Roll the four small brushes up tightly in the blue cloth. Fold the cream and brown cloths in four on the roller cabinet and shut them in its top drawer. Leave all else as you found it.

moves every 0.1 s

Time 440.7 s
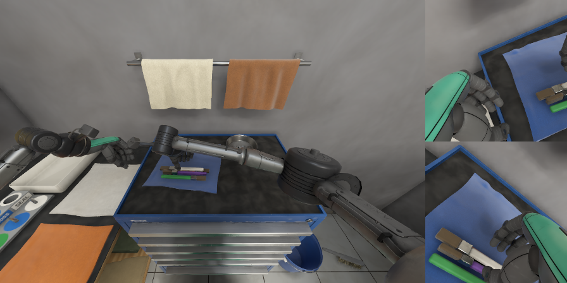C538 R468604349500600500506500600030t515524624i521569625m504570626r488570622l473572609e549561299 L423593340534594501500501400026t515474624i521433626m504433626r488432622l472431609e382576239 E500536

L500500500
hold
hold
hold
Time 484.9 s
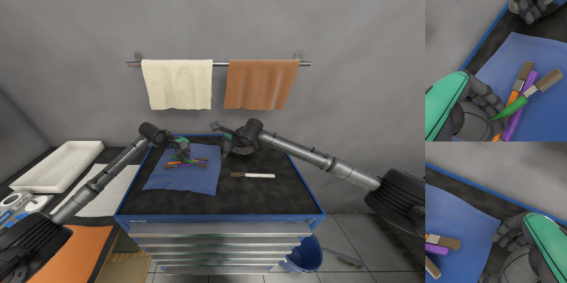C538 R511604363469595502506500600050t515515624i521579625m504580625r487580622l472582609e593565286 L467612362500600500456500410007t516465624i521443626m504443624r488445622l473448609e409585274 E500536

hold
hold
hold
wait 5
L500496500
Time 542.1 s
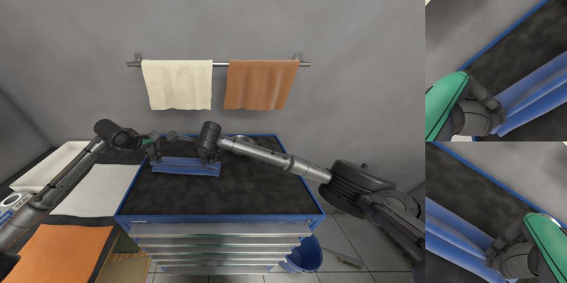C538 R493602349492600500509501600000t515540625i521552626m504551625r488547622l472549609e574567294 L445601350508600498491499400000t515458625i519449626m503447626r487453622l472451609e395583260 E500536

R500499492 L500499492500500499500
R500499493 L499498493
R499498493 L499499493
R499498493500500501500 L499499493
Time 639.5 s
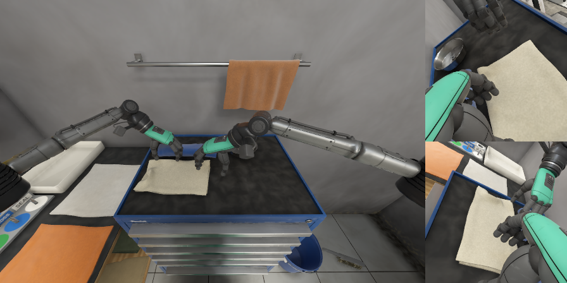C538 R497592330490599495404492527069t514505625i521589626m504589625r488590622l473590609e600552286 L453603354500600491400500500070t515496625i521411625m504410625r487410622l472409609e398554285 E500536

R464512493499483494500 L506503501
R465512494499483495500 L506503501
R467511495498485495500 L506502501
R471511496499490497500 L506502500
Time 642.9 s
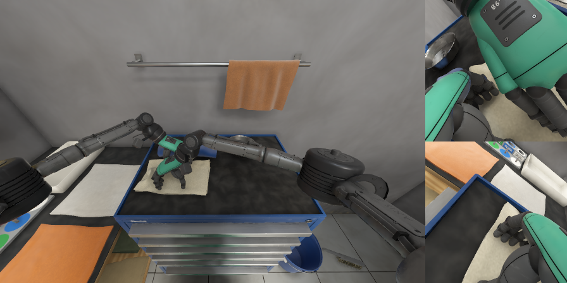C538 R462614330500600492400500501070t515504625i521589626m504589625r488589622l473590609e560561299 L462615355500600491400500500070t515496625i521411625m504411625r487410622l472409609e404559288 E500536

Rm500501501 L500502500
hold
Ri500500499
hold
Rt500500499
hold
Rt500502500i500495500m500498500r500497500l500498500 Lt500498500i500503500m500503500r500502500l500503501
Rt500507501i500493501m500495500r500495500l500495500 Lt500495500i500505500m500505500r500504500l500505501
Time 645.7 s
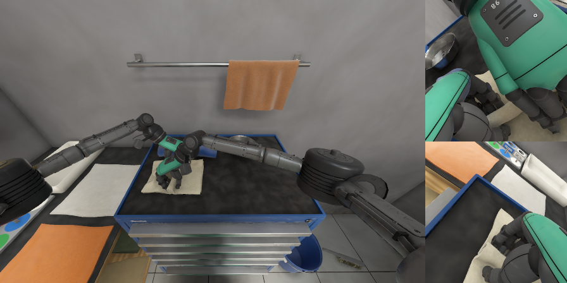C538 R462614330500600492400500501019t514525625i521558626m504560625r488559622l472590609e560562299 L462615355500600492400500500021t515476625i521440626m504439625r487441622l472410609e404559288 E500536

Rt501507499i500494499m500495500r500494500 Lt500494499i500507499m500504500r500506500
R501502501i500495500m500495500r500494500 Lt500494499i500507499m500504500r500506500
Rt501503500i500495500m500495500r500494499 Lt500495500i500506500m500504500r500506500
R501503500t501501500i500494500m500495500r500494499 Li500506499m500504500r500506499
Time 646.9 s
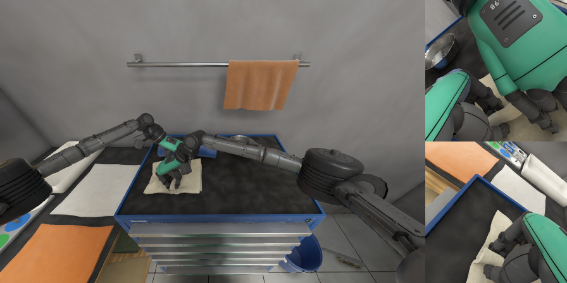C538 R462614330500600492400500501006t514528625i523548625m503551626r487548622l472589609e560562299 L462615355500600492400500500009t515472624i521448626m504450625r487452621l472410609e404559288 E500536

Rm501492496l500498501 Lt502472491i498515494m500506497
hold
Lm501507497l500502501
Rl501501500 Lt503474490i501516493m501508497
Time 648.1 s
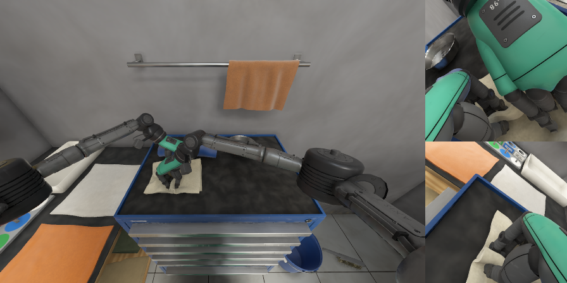C538 R462614330500600492400500501005t514529624i522549625m503551625r487548622l473588610e560562299 L462615355500600492400500500004t516470625i526451625m505450626r487452621l472412610e404559288 E500536

hold
hold
L498503501
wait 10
R501504500
hold
R501503500
hold
hold
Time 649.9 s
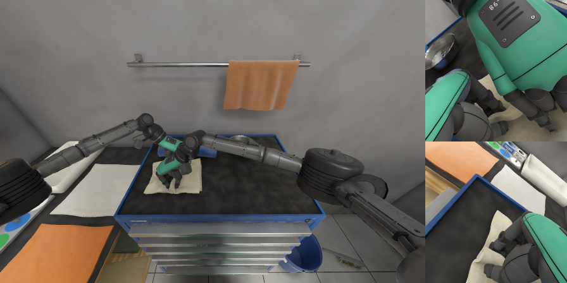C538 R462614330500600492400500501005t514529624i522549625m503551626r487548622l473588610e560562299 L462615355500600491400500500004t515470624i522450626m505451626r487453621l472412610e404559288 E500536

R500500500 L499500502
R500497501499500499500 L499497502
R500495501 L499494502
R500493500 L499492501
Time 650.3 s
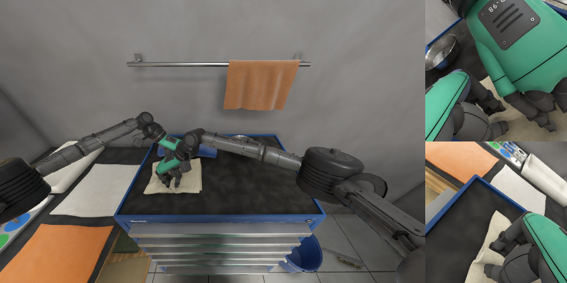C538 R462613330501600491400501500005t514529624i522549625m503551626r487548623l473588610e560561299 L462613355500600491400500500004t515470624i522450626m505451626r487453621l472412610e404558287 E500536

R500491500 L500490500
R500489500 L500488500
R501488500 L501487500
R501487499 L502487501
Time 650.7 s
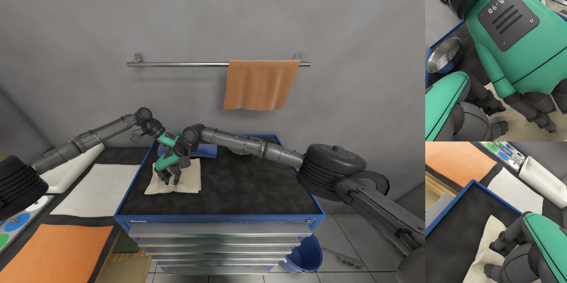C538 R462609330501600491400501500005t514529624i522549625m503551626r487548622l473588610e560559300 L462609355500600491400500500004t515470624i522450626m505451626r487453621l472412610e403557288 E500536

R501487499 L502487501
R501487500 L502486500
R501487500 L502486500
R501487500 L502486500
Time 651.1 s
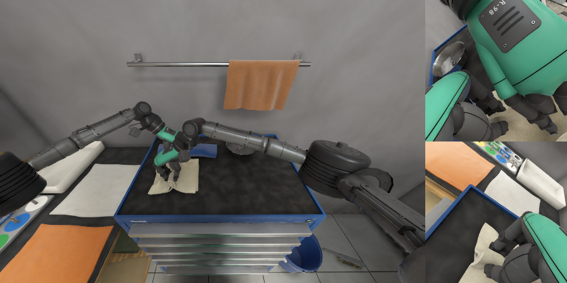C538 R462603330500600491400501500005t514529624i522549625m503551626r487548622l473588610e561557300 L463604355500600491400500500004t515470624i522450626m505451626r487453621l472412610e403555288 E500536

R500487499 L503486500
R500488499 L502487500
R500491500 L501492500
hold
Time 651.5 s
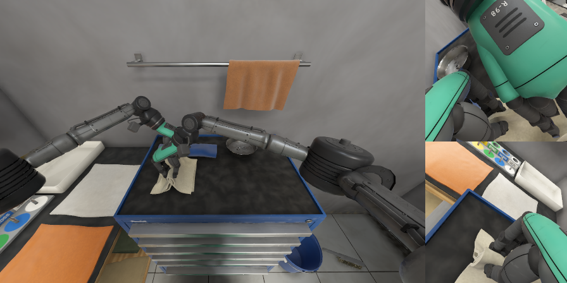C538 R462599330501600491400501500005t514529624i522549625m503551626r487548622l473588610e561555301 L464600355500600491400500500004t515470624i522450626m505451626r487453621l472412610e403554288 E500536

Li498517493
R500500499
hold
hold
R503494499 L503493500
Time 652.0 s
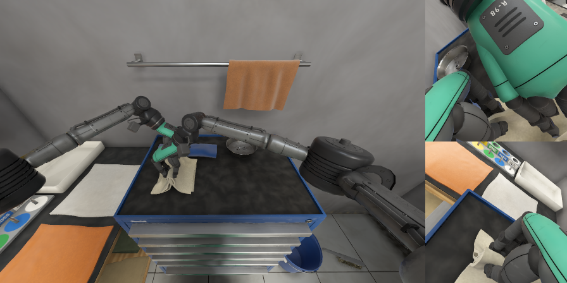C538 R462599330501600491400501500005t514529624i522549625m503551626r487548622l473588610e561555301 L464599355500600491400500500004t514470624i519450625m505451626r487453621l472412610e403554288 E500536

R505488499 L505487500
R506483500 L506483500
R505484499e505490502 L506484499
R505484499 L506484499e501491503
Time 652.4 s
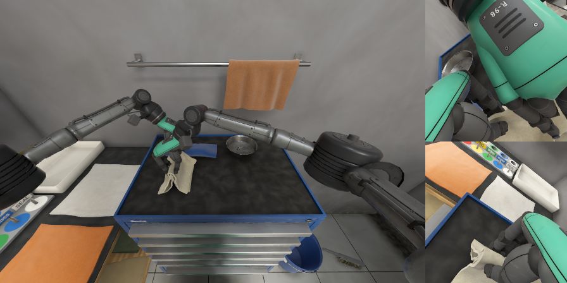C538 R464593330500600491400500500005t514529624i522549625m503551626r487548622l473588610e563553301 L466593354500600491400500500004t514470624i519450625m505451626r487453621l472412610e404552289 E500536

R506485499 L506484499500501500500
R508485500 L507484500
R510488500 L509488500
R512489500 L512490500
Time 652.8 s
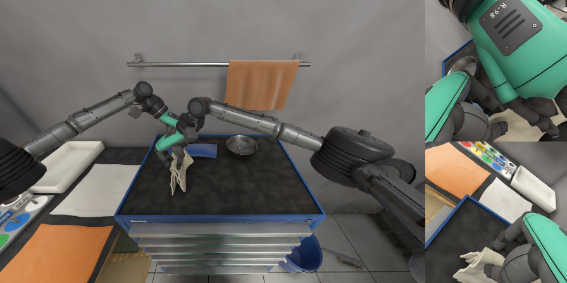C538 R468588330500600491400500500005t514529624i522549625m503551626r487548622l473588610e566550301 L469588354500600491400500501004t514470624i519450625m505451626r487453621l472412610e405549291 E500536

R513491499 L514491500
R515492500 L515492499
R514493500 L514493500
R509496500 L510496500
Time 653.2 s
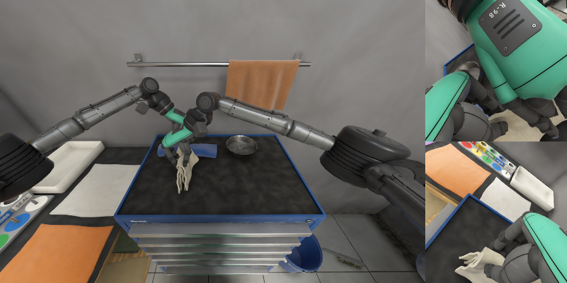C538 R473585330500600491400500500005t514529624i522549625m503551626r487548622l473588610e570549300 L475585354500600491400500501004t514470624i519450625m505451626r487453621l472412610e407548292 E500536

R504498499 L504498500
hold
hold
hold
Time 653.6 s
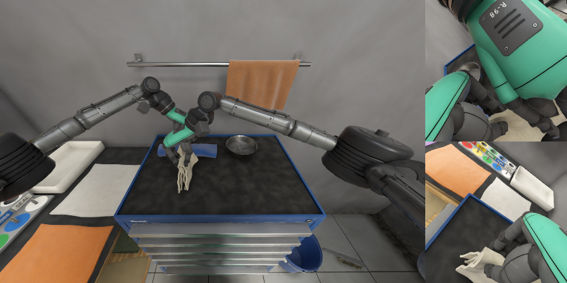C538 R474584330500600491400500500005t514529624i522549625m503551626r487548622l473588610e571549300 L476585354500600491400500501004t514470624i519450625m505451626r487453621l472412610e408548293 E500536

R500500500
hold
hold
hold
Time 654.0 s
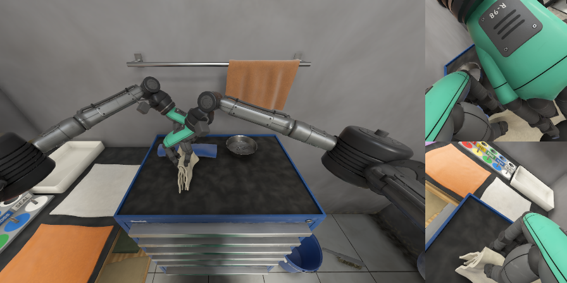C538 R474584330500600491400500500005t514529624i522549625m503551626r487548622l473588610e571549300 L475585354500600491400500501004t514470624i519450625m505451626r487453621l472412610e408548293 E500536

hold
hold
hold
hold
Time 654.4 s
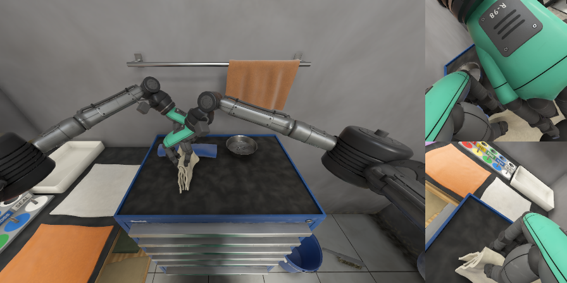C538 R474585330500600491400500500005t514529624i522549625m503551626r487548622l473588610e571549300 L475585354500600491400500501004t514470624i519450625m505451626r487453621l472412610e408548293 E500536

hold
hold
hold
hold
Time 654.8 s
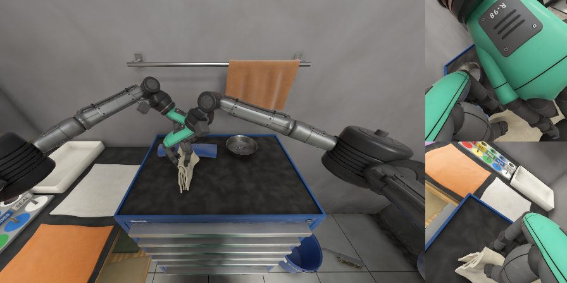C538 R474585330500600491400500500005t514529624i522549625m503551626r487548622l473588610e571549300 L475585354500600491400500501004t514470624i519450625m505451626r487453621l472412610e408548293 E500536

hold
hold
hold
hold
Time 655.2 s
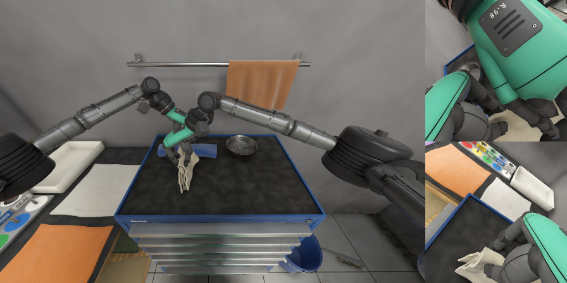C538 R474585330500600491400500500005t514529624i522549625m503551626r487548622l473588610e571549300 L475585354500600491400500501004t514470624i519450625m505451626r487453621l472412610e408548293 E500536

hold
hold
hold
hold
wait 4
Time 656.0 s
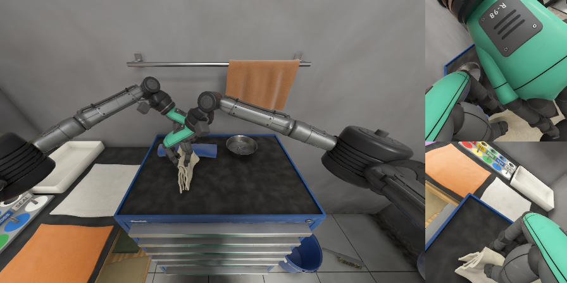C538 R474585330500600491400500500005t514529624i522549625m503551626r487548622l473588610e571549300 L475585354500600491400500501004t514470624i519450625m505451626r487453621l472412610e408548293 E500536

R494499499500500504500 L494499499500500504500
R487499499500500508500 L487499499500500507500
R483499498500500509500 L484498499500499509500
R483499498500500509500 L483499499500499509500
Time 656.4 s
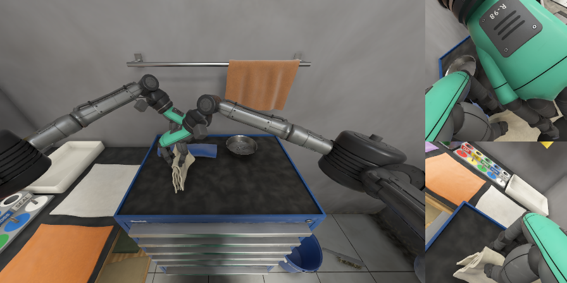C538 R468584330491599491400491500005t514530624i522549625m503551626r487548622l473588610e570552300 L470584354491599491400491500004t514470625i519450625m505451626r487453621l472412610e407546292 E500536

R483499498500500509500 L484498499500500509500
R484499498500500509500 L484499499500500509500t504471489
R484499498500500509500 L484499499500500509500
R484499499500500510500 L484499499500500509500e498490500
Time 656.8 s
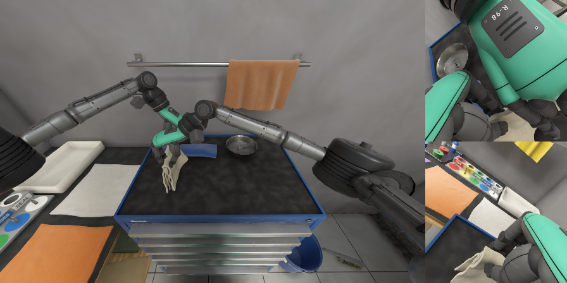C538 R461584329479597491402479500005t514530624i522549625m503551626r487548622l473588610e569556299 L463584354479597491402479501004t514470625i519450625m505451625r487453621l472412610e406544292 E500536

R484499498500500510500e497509498 L484499499500500509500
R484499498500500509500 L483499499500500510500
R484499498500501509500 L483499499500500509500
R483500499500501509500 L484499499500500509500
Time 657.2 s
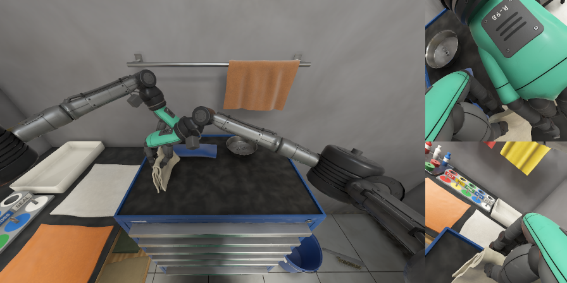C538 R454584329467594492406466500005t514530624i522549625m503551626r487548622l473588610e567560299 L456584353467594491406467500004t514470625i519450625m505451625r487453621l472412610e405541292 E500536

R484499498500500509500 L484499499501500509500
R485499498500500509500 L485499499500500509500
R490499499500500506500 L490499500500500506500
hold
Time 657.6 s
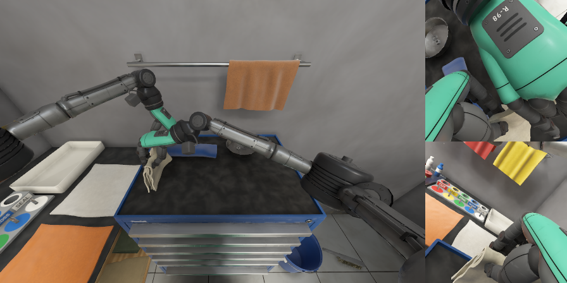C538 R449583329458590491409458500005t514530624i522549625m503551626r487548622l473588610e564564298 L451584353458590491409458500004t514470625i519450625m505451625r487453621l472412610e405539291 E500536

L500499500
hold
hold
hold
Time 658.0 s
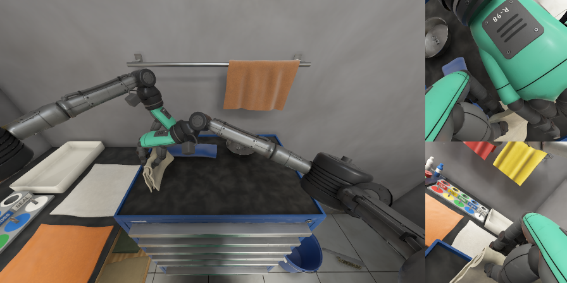C538 R449583329458590491409458500005t514530624i522549625m503551626r487548622l473588610e564564298 L451584353458590491409458500004t514470625i519450625m505451625r487453621l472412610e405539291 E500536

hold
hold
hold
hold
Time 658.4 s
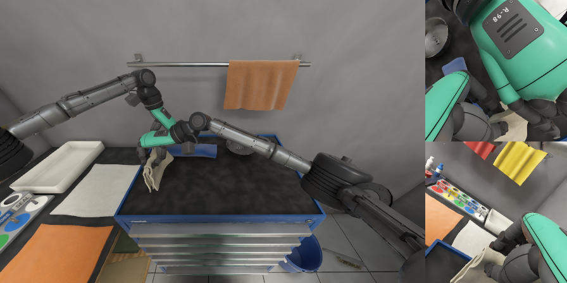C538 R449583329458590491409458500005t514530624i522549625m503551626r487548622l473588610e564564298 L451584353458590491409458500004t514470625i519450625m505451625r487453621l472412610e405539291 E500536

hold
hold
hold
hold
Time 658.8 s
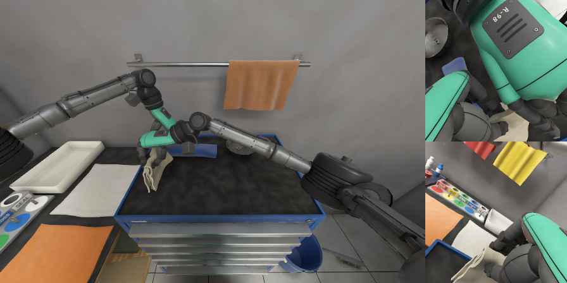C538 R449583329458590491409458500005t514530624i522549625m503551626r487548622l473588610e564564298 L451584353458590491409458500004t514470625i519450625m505451625r487453621l472412610e405539291 E500536

hold
hold
hold
hold
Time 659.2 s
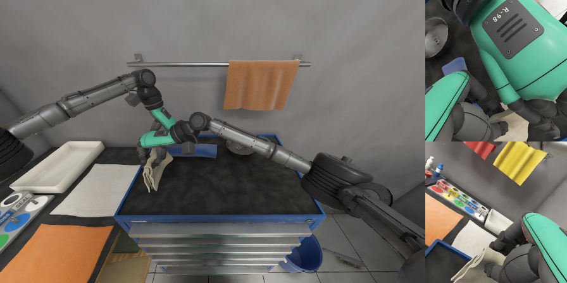C538 R449583329458590491409458500005t514530624i522549625m503551626r487548622l473588610e564564298 L451584353458590491409458500004t514470625i519450625m505451625r487453621l472412610e405539291 E500536

hold
hold
hold
hold
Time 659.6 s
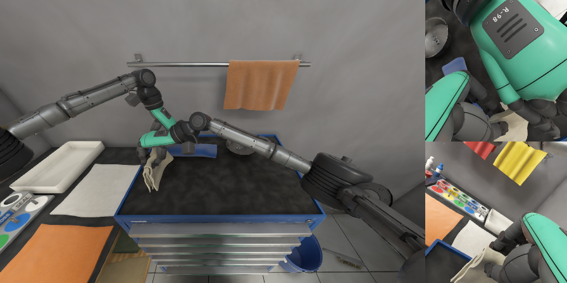C538 R449583329458590491409458500005t514530624i522549625m503551626r487548622l473588610e564564298 L451584353458590491409458500004t514470625i519450625m505451625r487453621l472412610e405539291 E500536

hold
hold
R503503499500500501500 L503503500
R506507499 L506507500500500501500
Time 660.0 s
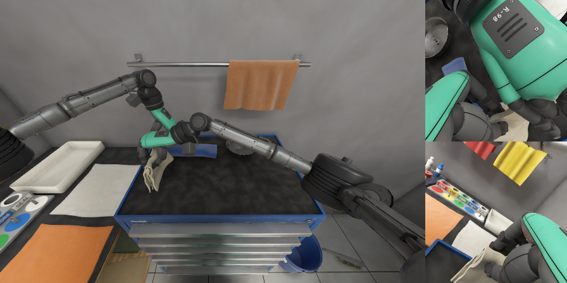C538 R450584329457590492410457500005t514530624i522549625m503551626r487548622l473588610e564565297 L451584353458590491409458500004t514470625i519450625m505451625r487453621l472412610e405539292 E500536

R509510499499500502500 L509510500500500502500
R509509499 L509509500
R509509499500501502500 L508509500500500502500
R508508498 L508508500
